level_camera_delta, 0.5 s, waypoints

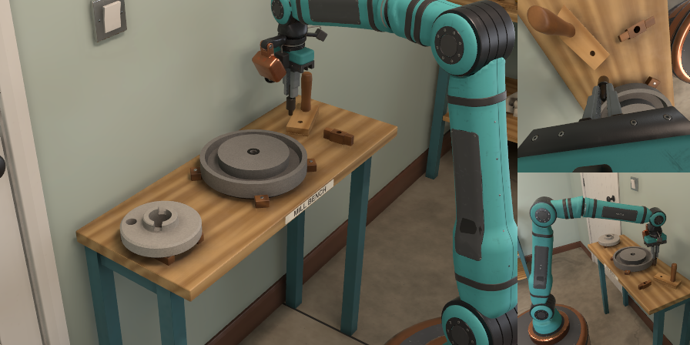R 78 857 1774, 0 100 0, 68 0 -73, 11. Base. Camera 994, 0 53 85, 100 0 0

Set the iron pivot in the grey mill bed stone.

R420485355500489500489 B500500500
